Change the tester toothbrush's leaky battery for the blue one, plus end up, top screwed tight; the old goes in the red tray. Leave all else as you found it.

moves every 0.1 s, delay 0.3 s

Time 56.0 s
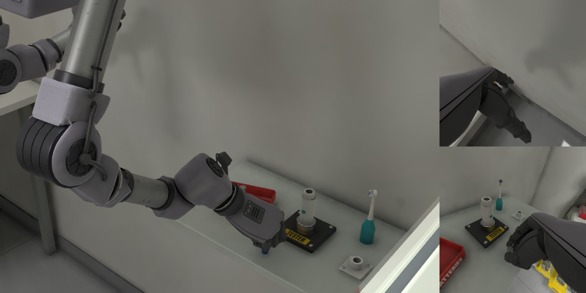C531 R526691481514591538594500465007t515533624i521556626m505554625r489540565l473538559e445606424 L417655623502600504539503408096t515512623i526395624m505394625r484394622l460398603e385621528

R502475501i499488496l500500498
R508460504500499500500t503519493i499487495m500490495r500500497l500500498
R516450509500498500500t503519493r500501497l500501498
R529448517500496500500t503522492i499485494m500490495l500501498
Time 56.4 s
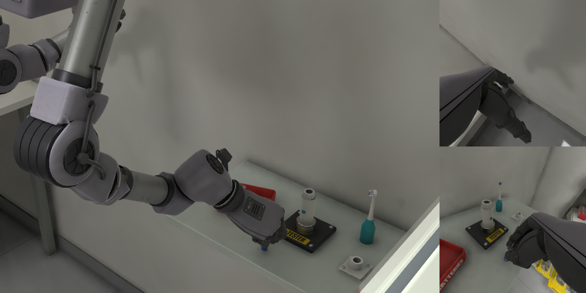C531 R526687481514591538594500465006t515535624i521557626m505554625r489540561l473538556e444605424 L417654623502600504539503408096t515512623i526395624m505394625r484394622l460398603e385621528

R538454522500495500500t503524490i499484493m500489494r500501498l500501498
R540465523500495500500r500501498l500501498
R535477520500496500500
R525489515r500501499
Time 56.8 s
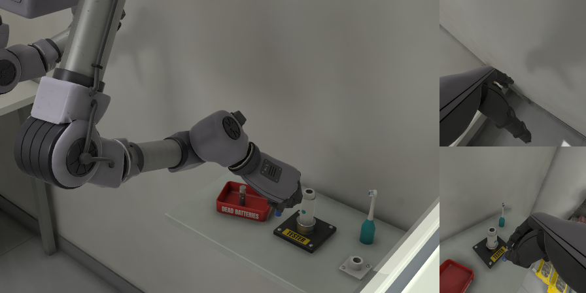C531 R534668486512591539595500469005t515535624i521557626m505554625r488541558l473539553e446604420 L417655623502600504539503408096t515512623i526395624m505394625r484394622l460398603e385621528

R515497509
R506500504
R502500501
hold
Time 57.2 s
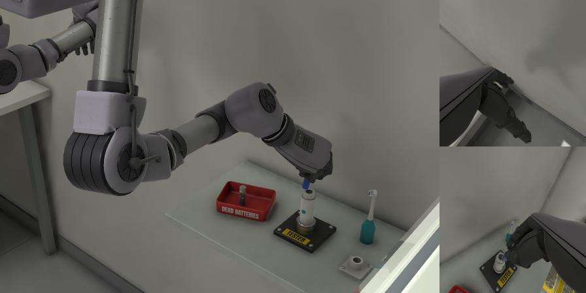C531 R547659493510591540596501474005t515535624i521557626m505554625r488542556l472540551e461608421 L417654623502600504539503408096t515512623i526395624m505394625r484394622l460398603e385621528

hold
hold
R500501499501501498500
R499504499504501495500
R497507499507501493500
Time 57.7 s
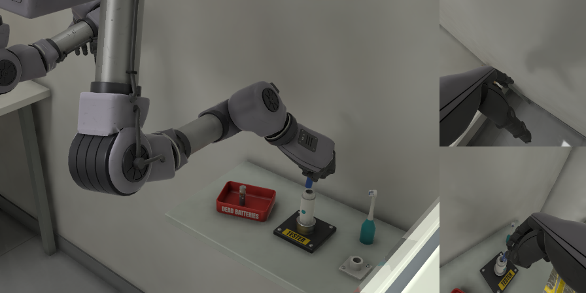C531 R548659494510591540596500473005t515535624i521557626m505554625r488542556l472540551e463609422 L417655623502600504539503408096t515512623i526395624m505394625r484394622l460398603e385621528

R497507498508501492500
R498507498508501492500
R498507498508501493500
R498506499506500495500
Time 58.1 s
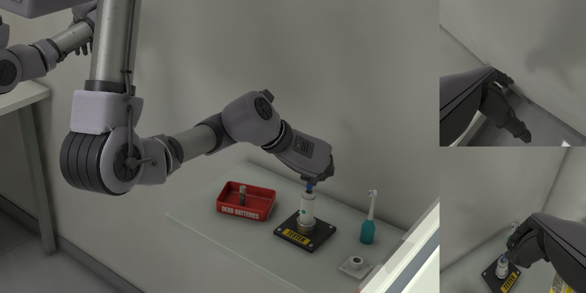C531 R548661494518587545596495472005t515535624i521557626m505554625r488542556l472540551e460608421 L417655623502600504539503408096t515512623i526395624m505394625r484394622l460398603e385621528

R498505500
R499504499
R499502497
R500501497498500501500
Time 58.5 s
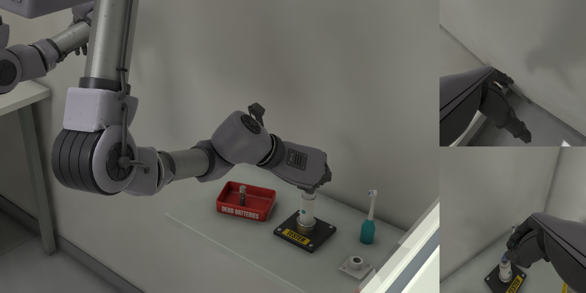C531 R548664493526581553595489470005t515535624i521557626m505554625r488542556l472540551e458606419 L417655623502600504539503408096t515512623i526395624m505394625r484394622l460398603e385621528

R501500501495500501500
R502499505492500502500
R502499506489500503500
R502499507487500503500
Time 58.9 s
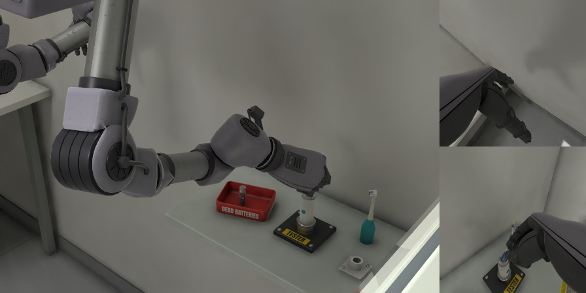C531 R547664493525581552595489471005t515535624i521557626m505553625r488542556l472540551e458606418 L417655622502600504539503408096t515512623i526395624m505394625r484394622l460398603e385621528

R501500508487500504500
R502500508487500504500
R502500508488500503500
R501502506492500502500
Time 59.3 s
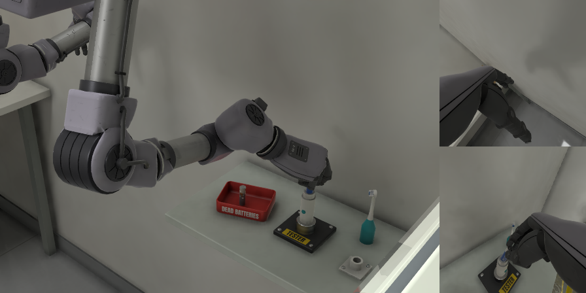C531 R548664494522589540595488472005t515535624i521557626m505553625r488542556l472540551e456610426 L417655623502600504539503408096t515512623i526395624m505394625r484394622l460398603e385621528

R500504504495500502500
R501505502
R501506501499500500500
R500506500
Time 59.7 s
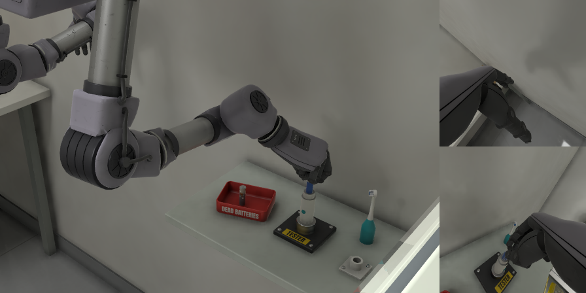C531 R548665497518595525596489474005t515535624i521557626m505553625r488542556l472540551e456615435 L417654623502600504539503408096t515512623i526395624m505394625r484394622l460398603e385621528

R499506500
R500506500
R500506500
R500506501
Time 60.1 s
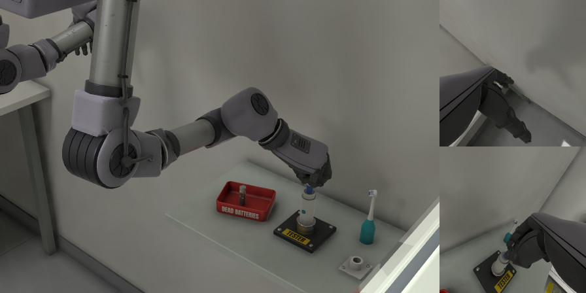C531 R548668497517596523596489475005t515535624i521557626m505553625r488542556l472540551e456615437 L417655623502600504539503408096t515512623i526395624m505394625r484394622l460398603e385621528

R500506501
R500506500t503523491i499483492l500501499
R500504500
hold
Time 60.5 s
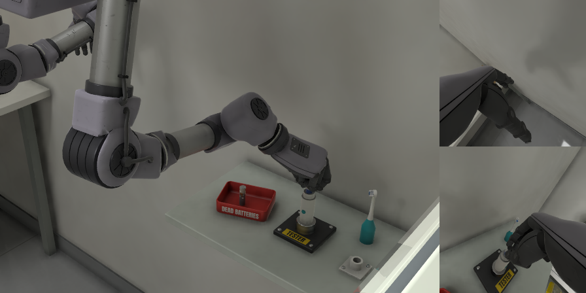C531 R548670497517596523596489475005t515535624i521557626m505553625r488542556l472540551e456615438 L417655623502600504539503408096t515512623i526395624m505394625r484394622l460398603e385621528

hold
R500500500
hold
hold
hold
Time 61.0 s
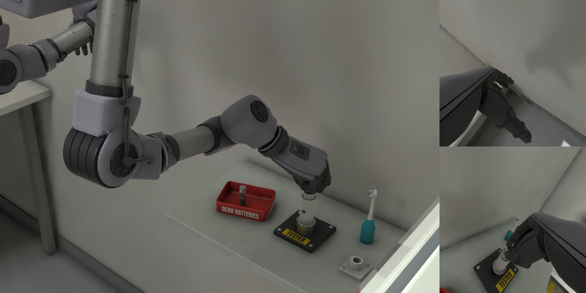C531 R548671497517596523596489475005t515535624i521557626m505553625r488542556l472541550e457616438 L417655623502600504539503408096t515512623i526395624m505394625r484394622l460398603e385621528

R500501501t501514495i499490496m500494497
R500502501t500502499i500498499m500499499
Rt500499500i500501500m500501500
hold
Rt500499500i500501500m500501500
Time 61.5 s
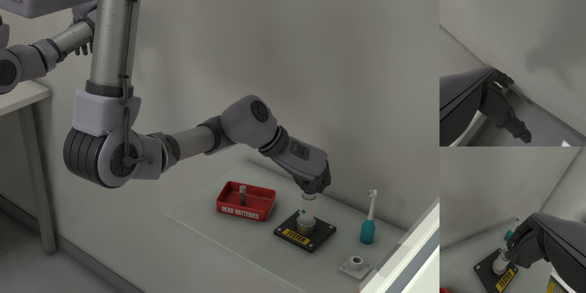C531 R549671497517596523596489475005t515535624i521557626m505553625r488542556l472541550e457616438 L417655623502600504539503408096t515512623i526395624m505394625r484394622l460398603e385621528

Ri500501500m500502500
Rt500496500i500504500m500505500
R500499499t501492500i501509499m500513500r500499504l500498503
R498490497t501490500i501510499m500515500r500498506l500499504
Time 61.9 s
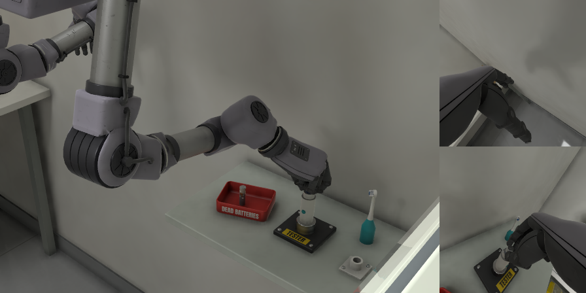C531 R548672497517596523596489475009t515533624i521559626m505554625r488542556l472541550e457616438 L417655623502600504539503408096t515512623i526395624m505394625r484394622l460398603e385621528

R499480494500498500500t500489501i501511500m500514501r500497507l500499504
R511473489501489502500t500493500r500499505l500499505
R526472486502478503500t500497500r500500504l500499504
R539479486503470504500l500499504
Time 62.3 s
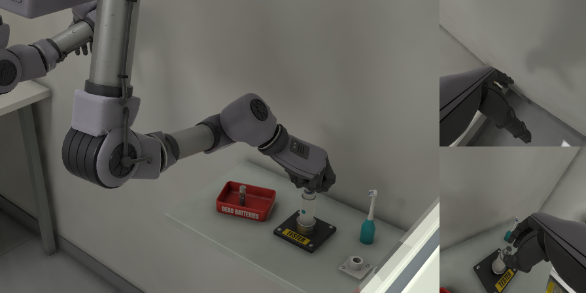C531 R548669497517596523596489475028t515524624i522568625m505568625r489541561l472539553e456615437 L417654623502600504539503408096t515512623i526395624m505394625r484394622l460398603e385621528

R542490489503467505500
R539498491503470505500r500500501
R536501492503473504500
R531504493502477503500
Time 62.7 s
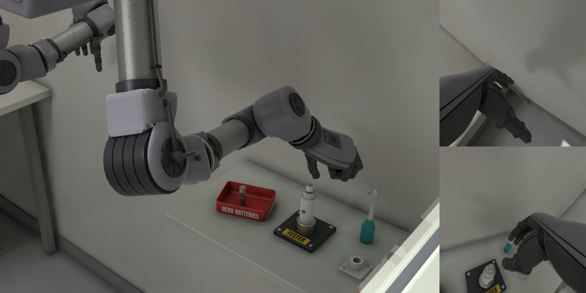C531 R559660492504595530600494507038t515520624i523573626m505573625r489540565l473538558e476605416 L417655622502600504539503408096t515512623i526395624m505394625r484394622l460398603e385621528

R529505494502479503500
R527506494502481503500
R525506494502483503500
R523507494501483503500
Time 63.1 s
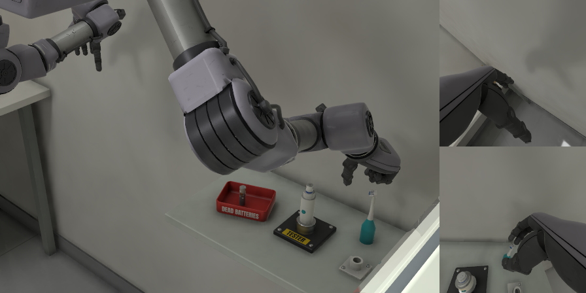C531 R573661488486594531590498545038t515520624i523573626m505573625r489540566l473538559e504587406 L417654623502600504539503408096t515512623i526395624m505394625r484394622l460398603e385621528

R524508494501482502500
R528509495502478503500
R528509496502477503500
R520506499502483502500
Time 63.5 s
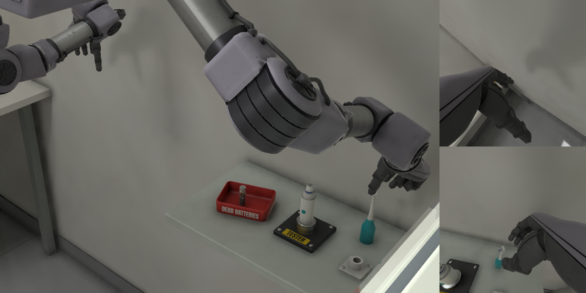C531 R583663486475593528576500566038t515520624i523573626m505573625r489540566l473538559e517582411 L417655623502600504539503408096t515512623i526395624m505394625r484394622l460398603e385621528

R510505499501490501500
R503503499500495501500
R501501499
hold
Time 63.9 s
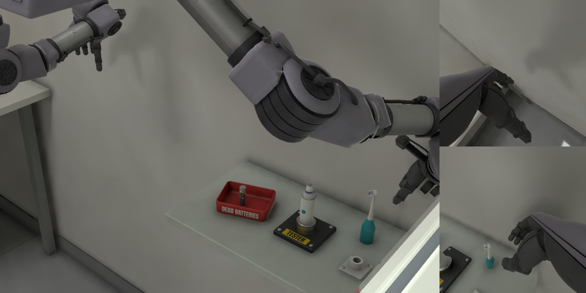C531 R593666484465591523555500583038t515520624i523573626m505573625r489540566l473538559e527589429 L417654623502600504539503408096t515512623i526395624m505394625r484394622l460398603e385621528

hold
hold
R496512503
R490526507
R482543512
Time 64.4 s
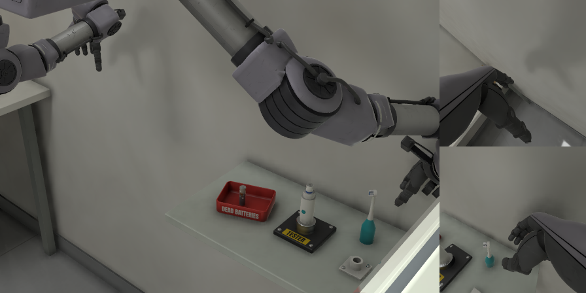C531 R593667484464591522553500585038t515520624i523573626m505573625r489540566l473538559e529590433 L417655623502600504539503408096t515512623i526395624m505394625r484394622l460398603e385621528

R479553514
R480551513
R483542511
R489528507
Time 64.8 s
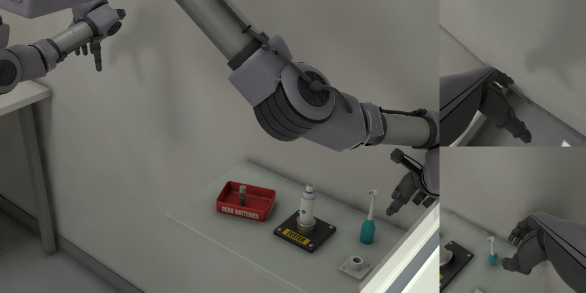C531 R590674486464591522553500585038t515520624i523573626m505573625r489540566l473538559e527595438 L417655623502600504539503408096t515512623i526395624m505394625r484394622l460398603e385621528

R494516504
R498507501
hold
hold
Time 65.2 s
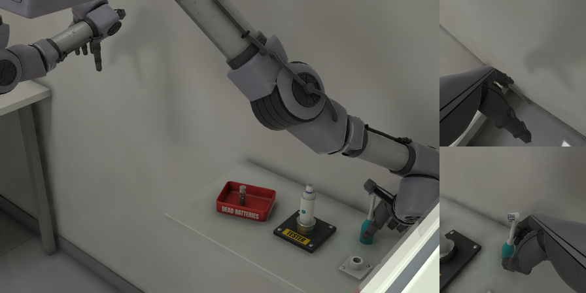C531 R582695491464590523553500585038t515520624i523573626m505573625r489540566l473538559e527600454 L417654623502600504539503408096t515512623i526395624m505394625r484394622l460398603e385621528

hold
Rt500501500i500498500m500498500
R500500500t500505500i499494500m500494500
Rt500508500i499491500m500491500
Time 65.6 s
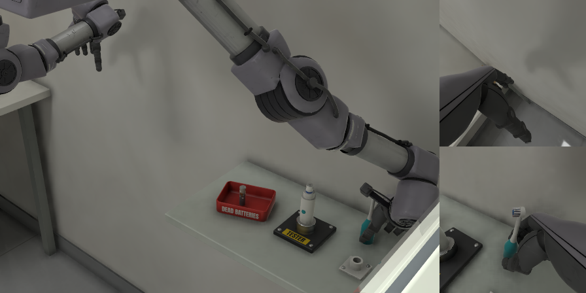C531 R581696491464591522553500585038t515520624i523573626m505573625r489540566l473538559e529599458 L417655623502600504539503408096t515512623i526395624m505394625r484394622l460398603e385621528

Rt500511500i499494500
Rt500509500i499494500m500494500
Rt500506499i500495499m500496499
Rt502521493i499487496m500488495r500500498l500500498
Rt504536484i498480492m500481490r500500497
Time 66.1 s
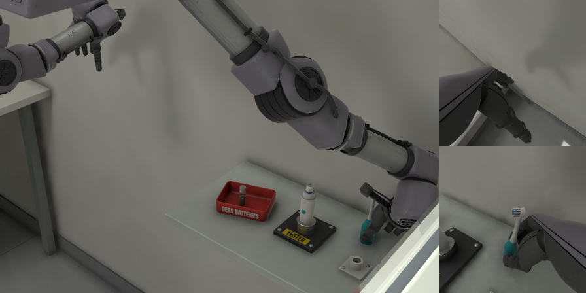C531 R581696491464591522553500585025t515526624i522566626m505566626r489540566l473538559e529599458 L417654623502600504539503408096t515512623i526395624m505394625r484394622l460398603e385621528

R501499500t505540480i498478491m500480489l500500498
R501490500t505541480i498477491m500478490r500500497l500500498
R501479500500499499500t505538483i498479492m500480491r500500497l500500498
R495467500500495499500t504531488i499482494m500483493l500500498
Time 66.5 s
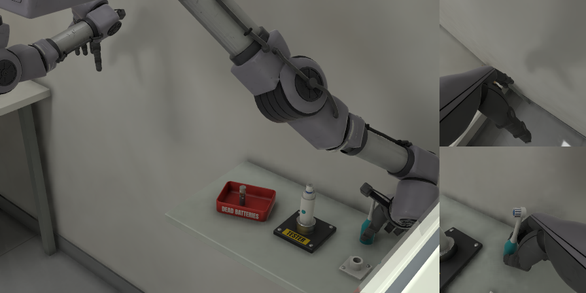C531 R581696491464591522553500585023t515527625i522565626m505565626r489540565l473538558e529599458 L417655623502600504539503408096t515512623i526395624m505394625r484394622l460398603e385621528

R491454504501489499500t505535485i498481493m500481491r500500497l500500498
R484452507501478499500t505537484i498480493m500480491l500501498
R477456509500468498500r500501497l500501498
R474465510500463497500t505535485m500481491r500501497l500501498
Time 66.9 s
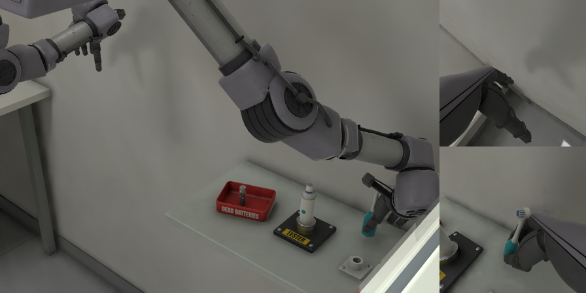C531 R581689491464591521551500586021t514528624i522564625m505565625r489540561l473538555e522601444 L417655622502600504539503408096t515512623i526395624m505394625r484394622l460398603e385621528

R473470510500461497500t505534486i498481493l500501498
R472474510501461498500t505533486m500482492r500501498l500501498
R470477511500463498500t505532487i499482493
R469484511500471499500i499483494m500483493r500502499
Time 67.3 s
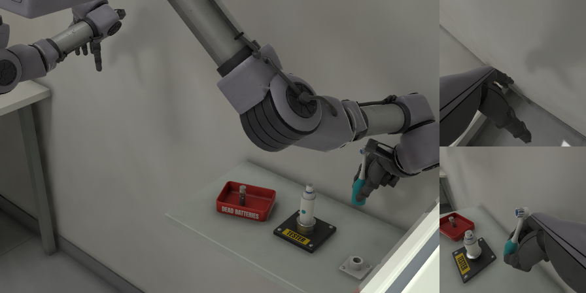C531 R574672494462592508520500598021t514528624i522564626m505565626r488541558l473539553e522597435 L417654623502600504539503408096t515512623i526395624m505394625r484394622l460398603e385621528

R469492511500479499500t504531488
R476500507500488500500
R485503504t503525491i499486495m500486494
R494502502t503522493i499488496m500488495
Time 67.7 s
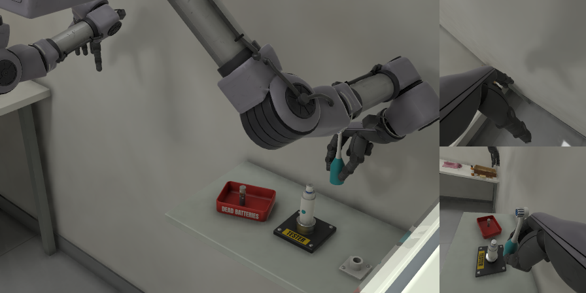C531 R560661498468594487463500593021t515528624i522564626m505564625r488542556l472540551e522599439 L417654623502600504539503408096t515512623i526395624m505394625r484394622l460398603e385621528

hold
R500500500t503524492i499487496m500487495
Rt503526491i499486495m500486494
hold
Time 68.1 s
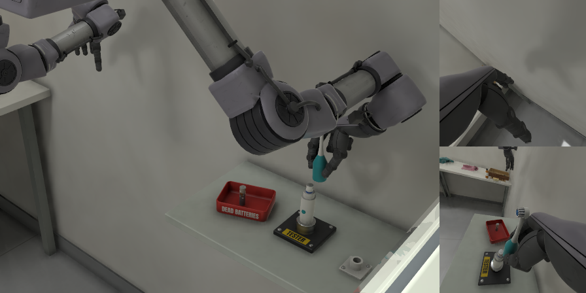C531 R553662500470594484454500589022t515527624i522564626m505564626r488543555l472540551e519602440 L417655623502600504539503408096t515512623i526395624m505394625r484394622l460398603e385621528

Rt503528490i499485495
Rm500485494
hold
hold
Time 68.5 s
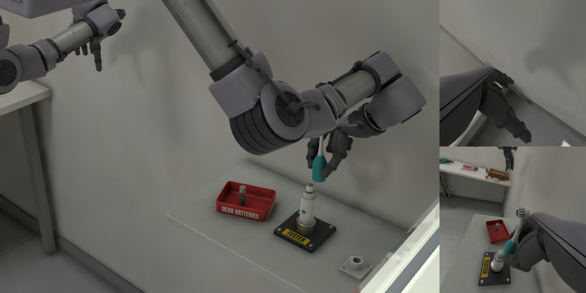C531 R553662500470594484454500589022t515527624i522564625m505564626r488543555l472540551e519602440 L417655623502600504539503408096t515512623i526395624m505394625r484394622l460398603e385621528

R498501499
R496501498501500499500
R495502498501500498500
R495502498501500498500
R494501498502500498500
R494501497
